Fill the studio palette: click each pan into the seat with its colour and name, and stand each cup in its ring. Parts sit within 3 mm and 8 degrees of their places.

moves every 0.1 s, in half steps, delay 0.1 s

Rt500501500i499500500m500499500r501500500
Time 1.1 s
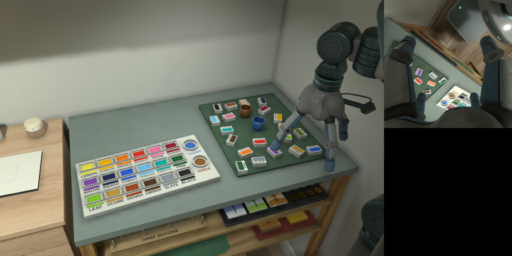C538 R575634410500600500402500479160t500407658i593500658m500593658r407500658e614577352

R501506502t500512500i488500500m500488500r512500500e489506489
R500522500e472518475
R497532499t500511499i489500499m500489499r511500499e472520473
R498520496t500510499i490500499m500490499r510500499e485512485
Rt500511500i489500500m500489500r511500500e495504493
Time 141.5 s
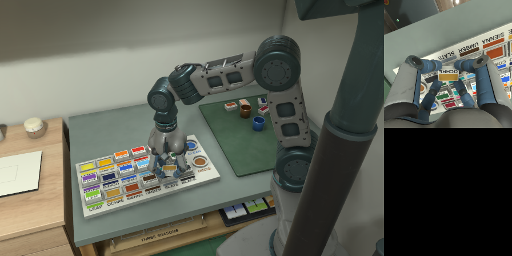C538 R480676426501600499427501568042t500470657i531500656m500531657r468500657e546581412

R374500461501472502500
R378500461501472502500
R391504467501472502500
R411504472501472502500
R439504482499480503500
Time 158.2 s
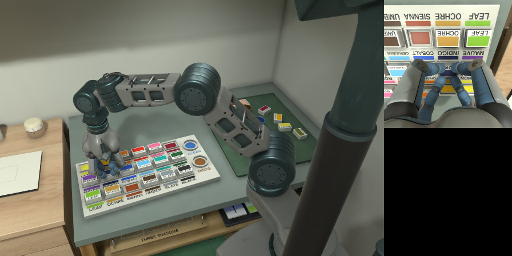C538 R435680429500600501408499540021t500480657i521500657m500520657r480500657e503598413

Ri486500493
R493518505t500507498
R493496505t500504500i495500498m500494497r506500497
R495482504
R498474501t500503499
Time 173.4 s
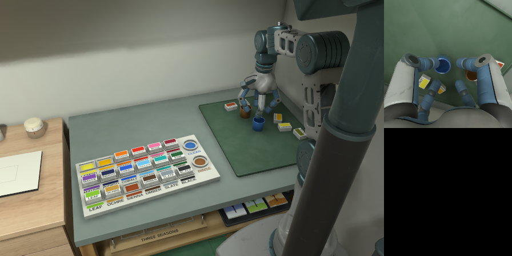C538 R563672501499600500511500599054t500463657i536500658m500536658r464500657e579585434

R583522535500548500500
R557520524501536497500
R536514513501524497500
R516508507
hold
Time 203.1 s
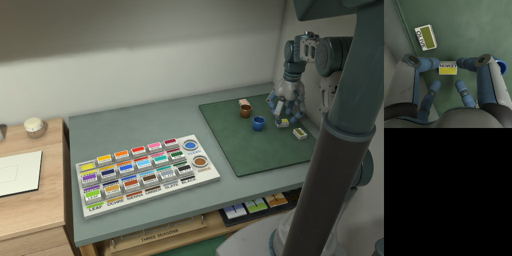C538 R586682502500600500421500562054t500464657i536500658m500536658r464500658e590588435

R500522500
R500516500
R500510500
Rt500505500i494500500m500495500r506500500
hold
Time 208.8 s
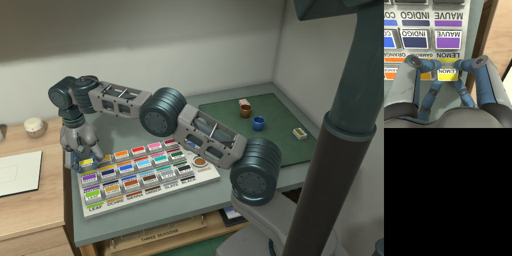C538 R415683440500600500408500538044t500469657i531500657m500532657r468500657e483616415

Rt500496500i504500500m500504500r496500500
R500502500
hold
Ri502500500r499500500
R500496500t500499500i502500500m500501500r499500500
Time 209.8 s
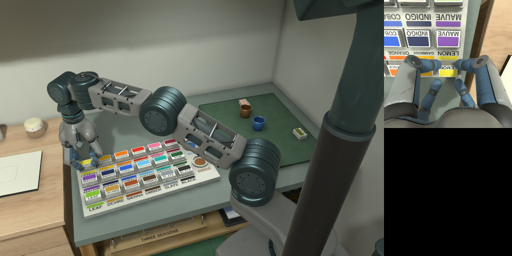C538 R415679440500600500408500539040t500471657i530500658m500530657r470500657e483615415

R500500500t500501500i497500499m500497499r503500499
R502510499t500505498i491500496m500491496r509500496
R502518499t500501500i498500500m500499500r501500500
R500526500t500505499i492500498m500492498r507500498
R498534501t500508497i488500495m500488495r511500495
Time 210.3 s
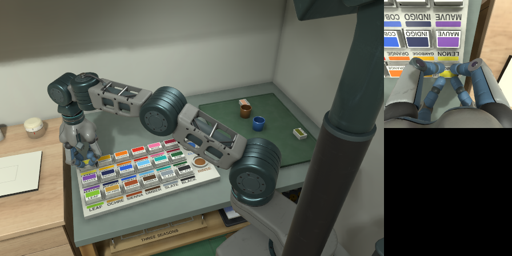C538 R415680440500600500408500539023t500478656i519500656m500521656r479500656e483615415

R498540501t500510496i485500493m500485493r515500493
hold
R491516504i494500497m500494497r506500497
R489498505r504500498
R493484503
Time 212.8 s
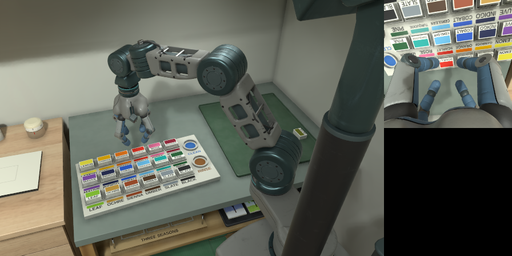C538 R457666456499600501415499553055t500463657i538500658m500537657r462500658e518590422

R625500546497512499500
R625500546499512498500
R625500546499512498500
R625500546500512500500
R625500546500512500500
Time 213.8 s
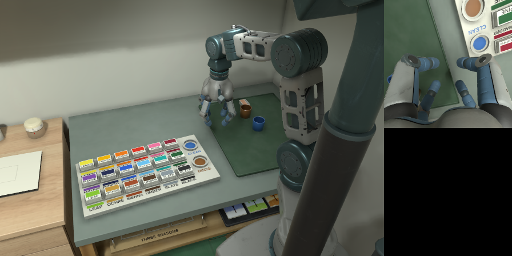C538 R524667482499600500429500570055t500463657i538500658m500537657r462500658e560580424

R625516546499512498500
R622518545501512497500
R607520540502512499500
R589520533500512500500
R561516523500510500500
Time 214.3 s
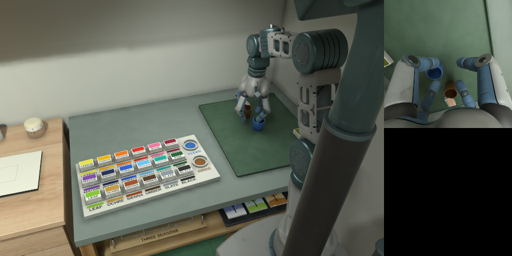C538 R555672493499600500437500577055t500463657i538500658m500537657r462500658e573581428

R536512513502506499500
R516506507
hold
hold
hold
R499514498499500498500
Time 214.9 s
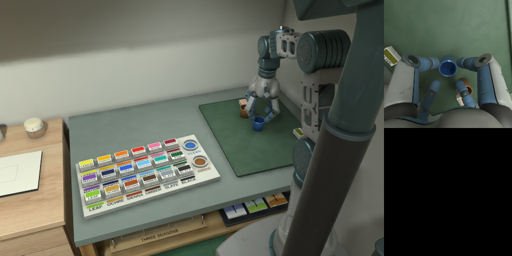C538 R562674496499600500440499580055t500463657i538500658m500537657r462500658e577583430

R500528500
R498534501
R500530500
R499524498
R500516500
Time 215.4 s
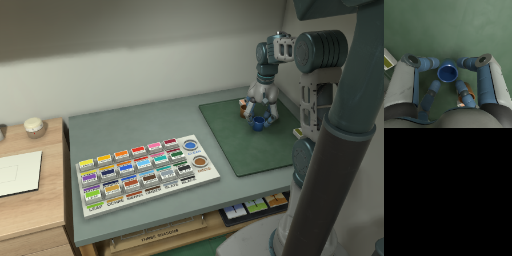C538 R562680496500600500440500580055t500463657i538500658m500537657r462500658e576584433

R500508500
R500504500t500504500i494500500m500495500r506500500
hold
Rt500504500i494500500
Rt500504500i494500500m500495500r506500500
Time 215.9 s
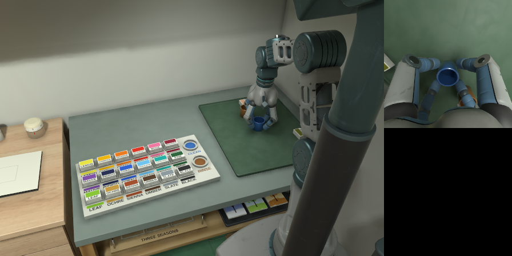C538 R562683496500600500440500580049t500466657i534500658m500534657r466500658e575584434

Rt500504500i494500500m500496500r506500500
Rt500504500i494500500m500496500r506500500
Rt500501500i497500499m500499500r503500499
Rt500504498i491500496m500492497r509500496
Rt500509496i484500493m500485494r516500493
Rt500512495i480500491m500481492r520500491
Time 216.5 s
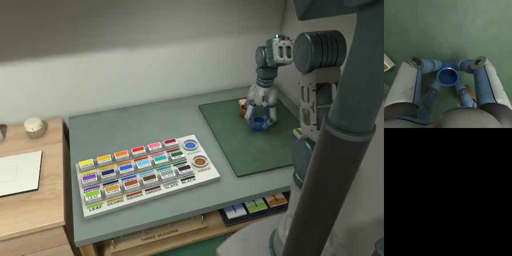C538 R562683496500600500440500580041t500470657i529500658m500530657r470500658e575584434

R500496500
R500478500t500510496
R497460499
R486454493
R469460487
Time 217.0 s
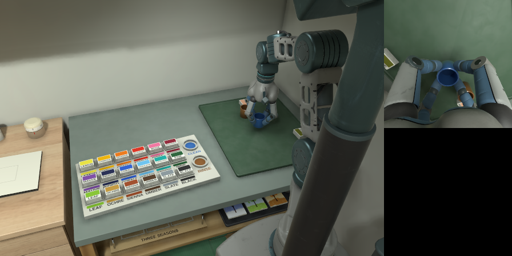C538 R561677496500600500440500580039t500471657i528500658m500529657r471500658e576583432

R440472475e483494479
R413482462e472494479
R394492453e461492479
R382498449e454492482
R379502448e451496486
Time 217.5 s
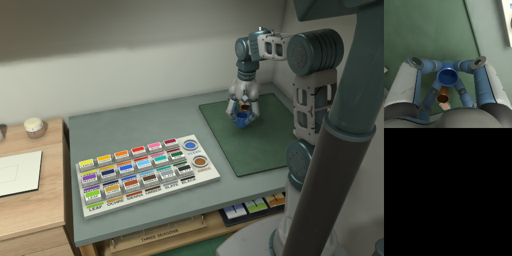C538 R541672487500600500440500580039t500471656i528500658m500529657r471500658e570581426

R381500447e448498489
R381500447e447500492
R384500448e444502495
R397502454e446504496
R415502461500500500500e454506497
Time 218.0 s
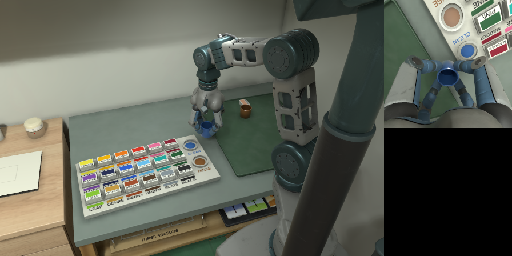C538 R509672472501600500440500580039t500471656i528500658m500529657r471500658e556580423

R442504474
R463504485
hold
R495502498
R500500500
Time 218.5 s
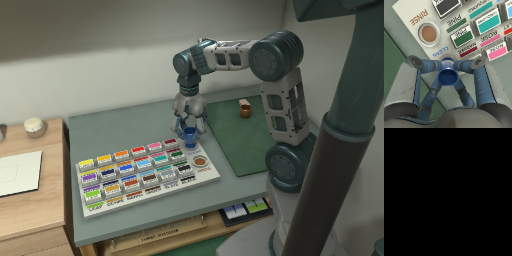C538 R498673467501600500440500580039t500471656i528500658m500529657r471500658e547581422

hold
R502500499
R502510499
R502520499499500503500
R502524499
R503520501
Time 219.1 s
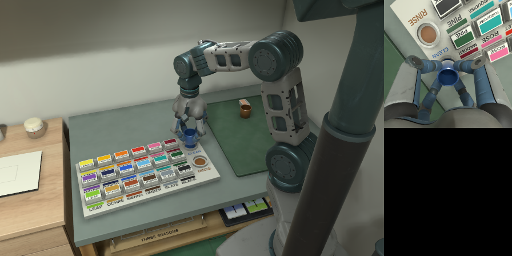C538 R498675467500600500440500580039t500471656i528500658m500529657r471500658e547582423

R502516499
R500512500
R500508500
R500504500t500507498i485500494m500487495r515500494
Rt500502499i495500498m500495498r505500498
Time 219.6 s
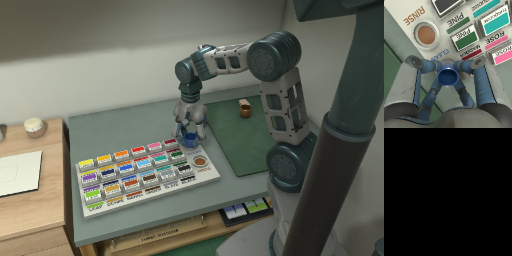C538 R498680467500600500440500580039t500471656i528500658m500529657r471500658e546582424

Rt500499500i501500500m500501500r499500500
Rt500497500i503500500m500503500r497500500
Rt500495500i505500500m500505500r495500500
Rt500493500i509500499m500508500r492500499
Rt500495500i507500499m500506500r494500499
Ri504500500r497500500
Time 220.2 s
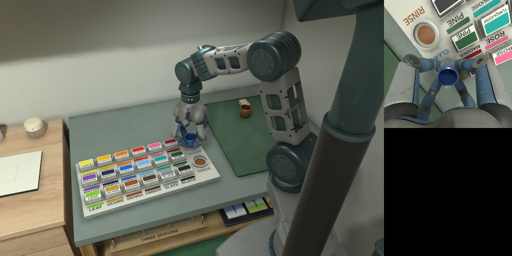C538 R498680467499600500440500580050t500465657i534500658m500534657r466500658e546582424

Rm500501500
hold
Rt500500501
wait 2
R500476500
R503454501
R509450507
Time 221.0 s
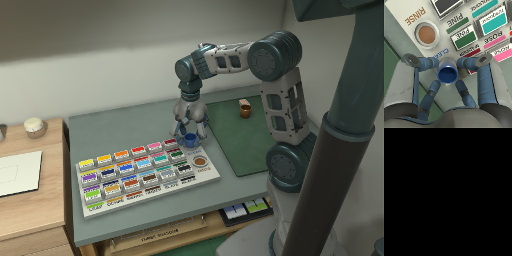C538 R498676467499600500440500580056t500462658i538500658m500537657r462500658e547582423

R523458519
R544470538
R564480556
R576490568
R582498574
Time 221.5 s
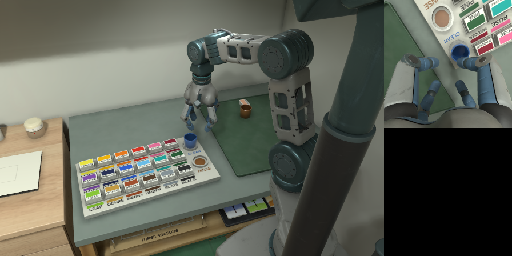C538 R509668477499600500440500580056t500462658i538500658m500537657r463500658e553581423

R585500575501500497500
R585500575
R585502575
R586506577
R586510577
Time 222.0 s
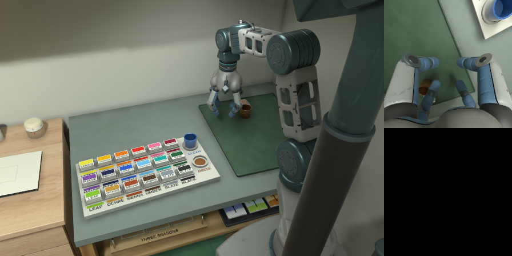C538 R531668497500600500440500580056t500462658i538500658m500537657r463500658e560584432

R582516574
R574518565502502499500
R561518553
R541516537
R524514522
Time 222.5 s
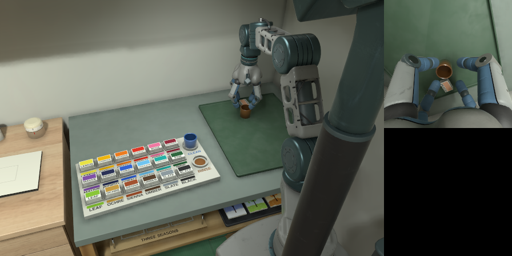C538 R550672514500600500440500580056t500462658i538500658m500537657r463500658e566591445

R511508511
hold
hold
hold
R498518501
R496534502
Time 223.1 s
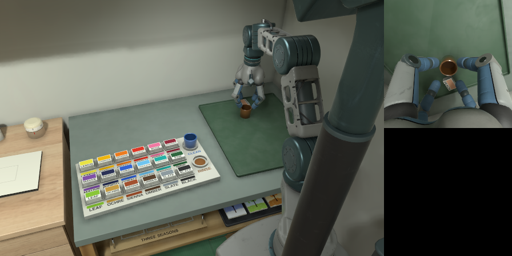C538 R553673517500600500440500580056t500462658i538500658m500537657r463500658e567593447

R496538502
R498530501
R499522498
R500516500
R500510500
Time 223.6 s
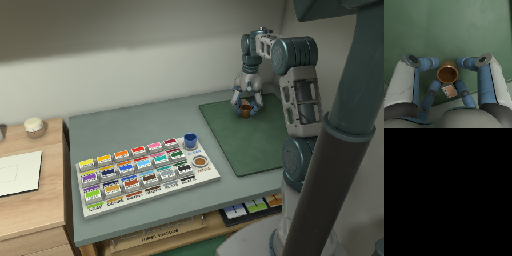C538 R552681517500600500440500580056t500462658i538500658m500537657r463500658e566595449

Rt500506500i495500500m500495500r505500500
hold
R500500500t500506500i495500500r505500500
Rt500506500i495500500m500495500r505500500
Rt500506500i495500500m500495500r505500500
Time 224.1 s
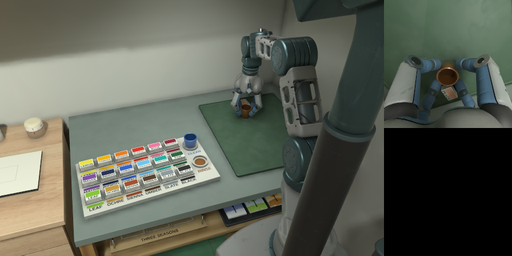C538 R552683517500600500440500580046t500468658i534500658m500533657r467500658e566595450

Rt500503500i495500500r505500500
Rt500500499i495500500m500501500r501500500
Rt500505498i495500498m500495498r505500498
Rt500510496i489500495m500487495r512500495
Rt500514495i483500492m500480492r519500492
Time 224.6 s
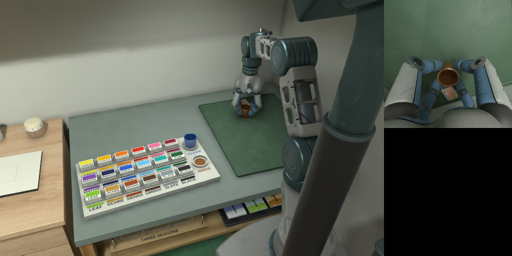C538 R552683517500600500440500580041t500471658i529500658m500532658r470500658e566595450

R500496500t500514495i482500492m500480492r520500492
R500478500r519500492
R498458496
R492454486e507484480
R482460473
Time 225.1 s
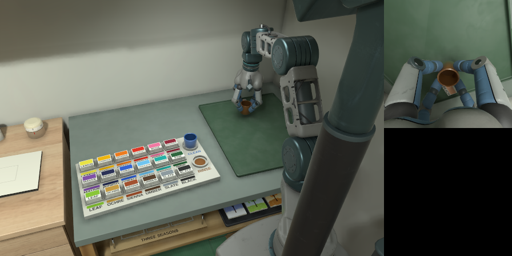C538 R552677516500600500440500580039t500472658i528500657m500531657r471500657e566594448

R465472447
R446482421
R434490402
R431496394
R428500393
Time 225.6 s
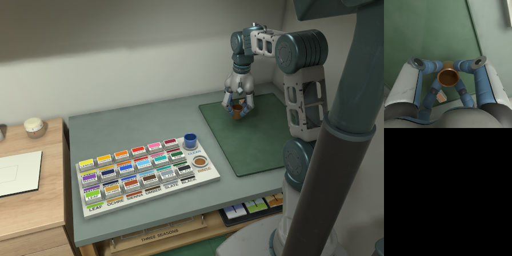C538 R540672497500600501440499580039t500472658i528500657m500531657r471500657e565585435

R427502391
R427500391
R427500391
R427500391
R429500395
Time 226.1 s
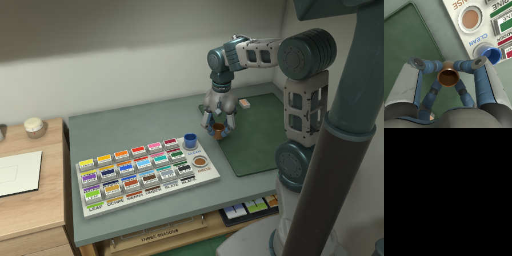C538 R521672468501600501440499580039t500472658i528500657m500531657r471500657e563578418

R436502407
R447504422
R463504446
R478504468
R490502487
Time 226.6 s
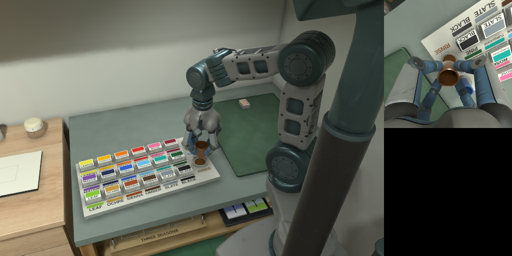C538 R507673448501600501440500580039t500472658i528500657m500531657r471500657e560577410

hold
R500500500
hold
hold
R502510499
R504520498499500503500
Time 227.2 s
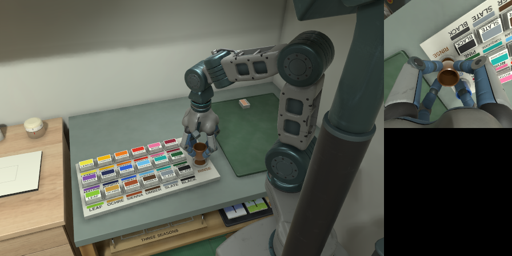C538 R506673447500600500440500580039t500473658i528500657m500531657r471500657e560577409

R504524498
R502522499
R498516501
R498510501
R500506500
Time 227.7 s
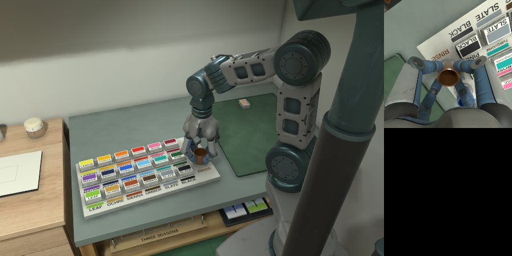C538 R507679446499600500440500580039t500472658i528500657m500531657r471500657e558577411

R502504499t500510496i487501495m499485494r514501494
Rt500503499i495500498m500495498r505500498
R500500500t500499500i501500500m500501500r499500500
Rt500497500i503500500m500503500r497500500
Rt500495500i505500500m500505500r495500500
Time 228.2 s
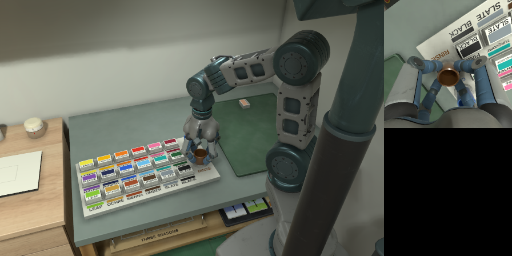C538 R507680446499600500440500580042t500471658i530500657m500532658r469500658e558577411

Rt500490500i509500500m500509500r492500500
Rt500492500i506500500m500505500r494500500
Rt500496500m500501500r497500500
hold
hold
R500468500
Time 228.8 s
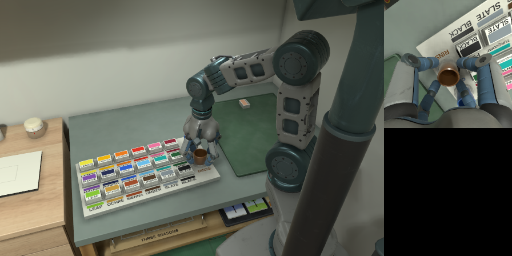C538 R507680446499600500440500580057t500462658i537500657m500538658r462500658e558577411

R499436498
R496422491502496499500
R490426480502490499500t500495500i506500500m500506500r494500500e526500485
R479428465499480498500t500483500i518500500m500518500r483500500
R471430451499474498500t500472500i529500500m500529500r471500500
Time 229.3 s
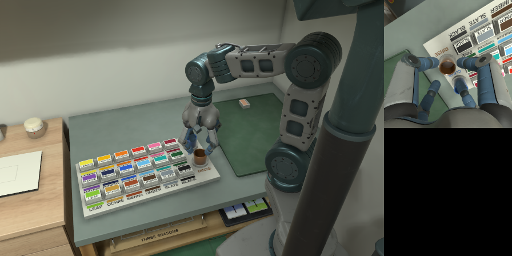C538 R505665444499600501438499578058t500461658i538500658m500538658r462500658e564577407

R462436438499470498500t500474500i526500500m500527500r473500500
R459440432499470498500t500484499
R461444432500470500500r492500499
R461450432500470500500
R460458430499470498500i502500500
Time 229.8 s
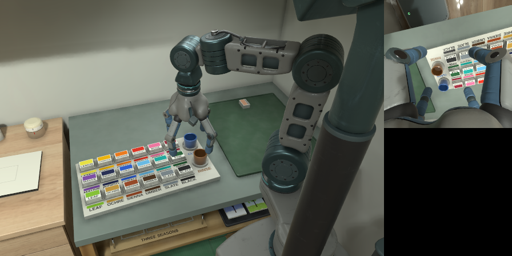C538 R497648429500600501420499559118t500431657i568500658m500569658r431500658e565577404

R460462434497470499500
R463470442497470499500
R471478451500472500500
R480488467500478500500
R490496480500486500500
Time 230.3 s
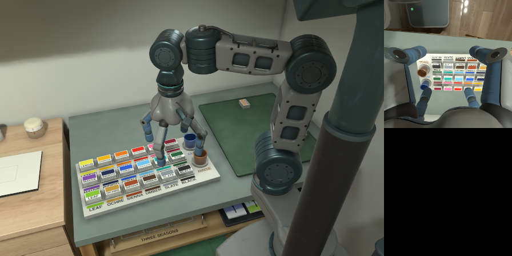C538 R487639412500600501406500535120t500431657i569500658m500569658r431500657e559577403

R494500492500492500500
hold
R500500500
hold
hold
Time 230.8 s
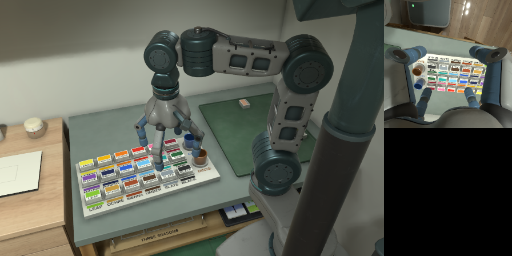C538 R485638409500600501404500528120t500431657i569500658m500569658r431500657e557577403

hold
hold
hold
hold
hold
